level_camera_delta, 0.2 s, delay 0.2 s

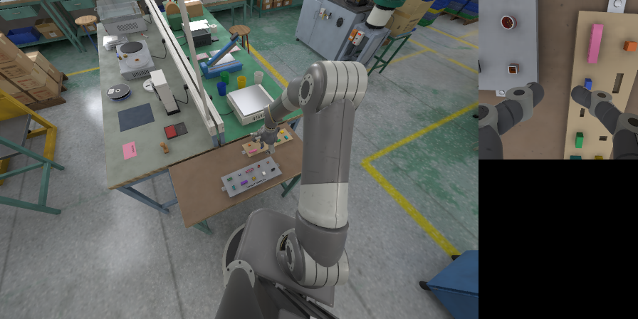R 155 796 538, 0 100 0, -43 0 90, 31, tips 0 -29 176, 30 122 159, 0 26 178, -30 124 157. Base. Head 20 60. Camera 884, 0 87 50, 100 0 0

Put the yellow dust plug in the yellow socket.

R560503576501500500499i500503497m500500500r500500500 B500500500
